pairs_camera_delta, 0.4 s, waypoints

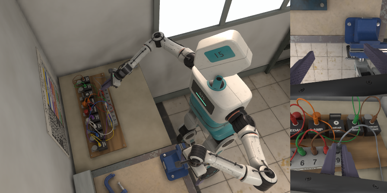R -299 -63 1808, -69 44 57, -10 -84 53, 13. L 227 376 1289, 2 53 85, -45 -75 48, 128. Base. Camera 1576, -2 -53 -85

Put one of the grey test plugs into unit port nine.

R: position x=-2 y=+6 z=+7 rotation rx=+0.0 ry=-0.9 rz=+0.0 grip=-13 | base forward=+0 left=+0 turn_left=+0.0
